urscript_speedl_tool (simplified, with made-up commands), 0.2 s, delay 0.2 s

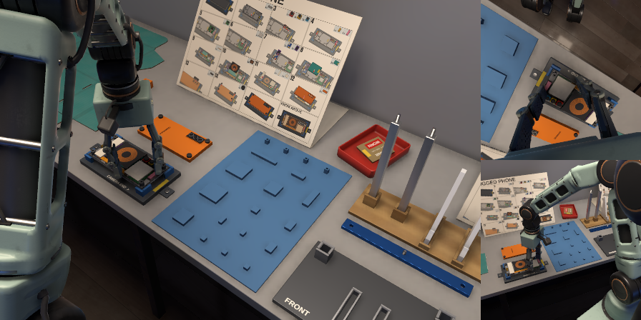R -199 615 638, 0 100 1, -99 0 -15, 66. Base. Camera 671, 1 68 73, 100 -1 0

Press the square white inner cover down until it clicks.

speedl(in_tool([-0.010, 0.000, -0.002, 0.00, 0.00, 0.00]), a=5)
rq_move(133)
set_base([0.000, 0.000, 0.00])
